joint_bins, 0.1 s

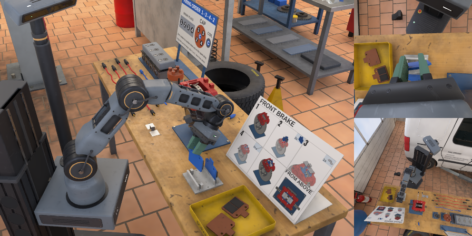R joints -20 34 82 -10 101 -16, 460 114 177, -48 -37 -79, -61 79 1, 26. Torso joints 404. Base. Camera 477 -884 1034, -7 81 -58, 100 8 -1

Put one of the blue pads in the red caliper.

121 124 125 118 131 110 0 128 128 128 128
